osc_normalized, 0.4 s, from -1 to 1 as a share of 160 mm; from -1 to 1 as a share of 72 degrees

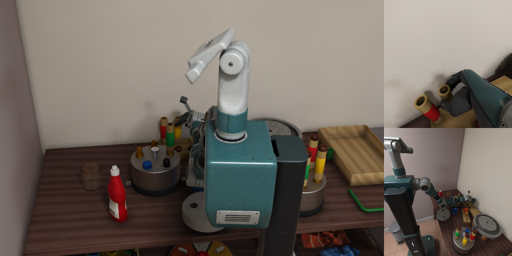R 218 -832 951, 68 -39 -61, -50 -87 0, 24, tips 15 27 124, 23 66 125, 7 67 125, -9 40 61, -21 40 55. Base. Camera 128 1001 2010, 1 -86 -51, -100 -2 1

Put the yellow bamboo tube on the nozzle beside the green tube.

[0.001, 0.011, 0.135, 0.000, 0.000, 0.000, 0.81, 0.000, 0.000, 0.000, 0.000, 0.000, 0.000, 0.000, 0.000, 0.000, -0.002, 0.003, -0.015, -0.004, 0.002, -0.015, 0.000, 0.000, 0.000]
